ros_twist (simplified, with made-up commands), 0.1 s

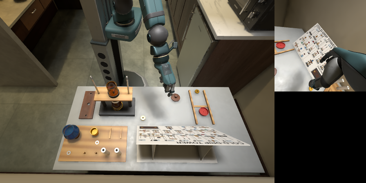R 385 -442 263, 1 3 -100, 54 -84 -2, 44, tips 15 6 124, 15 87 125, 7 43 74. Base. Camera 336 -812 787, -12 52 -85, 97 22 -1

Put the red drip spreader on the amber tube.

twist: {linear: {x: 0.195, y: 0.029, z: -0.143}, angular: {x: 0.12, y: -0.12, z: -0.02}}
gripper: {position: 0.044}
thumb: {thumb_x: 0.000, thumb_y: 0.000, thumb_z: 0.000}
index: {index_x: 0.000, index_y: 0.000, index_z: 0.000}
middle: {middle_x: 0.000, middle_y: 0.000, middle_z: 0.000}
cmd_vel: {linear: {x: 0.000, y: 0.000}, angular: {z: 0.00}}
